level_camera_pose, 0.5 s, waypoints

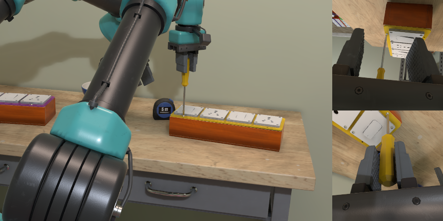R 66 294 1315, 0 100 0, -82 0 -58, 20. L -61 359 1385, 43 85 -31, 53 4 85, 57. Camera 506, 1 31 95, 100 -3 0
R517574579500600500418500442020 L485590596543585469553504585057

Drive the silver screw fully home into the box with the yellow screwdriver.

R517573579500600500510500400000
